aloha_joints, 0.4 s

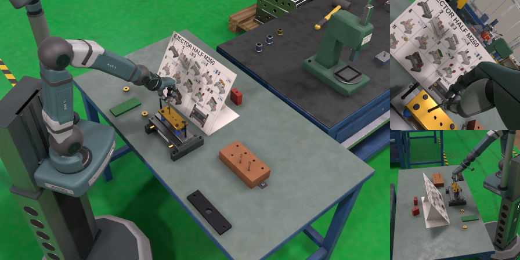R joints -59 2 134 3 -4, 277 391 217, 8 4 -100, 45 89 7, 2, tips 15 39 125, 24 56 126, 6 55 126. Torso joints 644. Base. Camera 809 -815 1411, -23 65 -72, 95 32 -1
[-1.037, 0.028, 2.343, 0.056, -0.078, 0.02, 0.015, 0.039, 0.125, 0.024, 0.056, 0.126, 0.006, 0.055, 0.126, 0.644, 0.000, 0.000, 0.000]

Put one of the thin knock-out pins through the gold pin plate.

[-1.037, 0.106, 2.378, -0.063, -0.082, 0.00, 0.015, 0.042, 0.123, 0.023, 0.054, 0.125, 0.006, 0.053, 0.125, 0.644, 0.000, 0.000, 0.000]
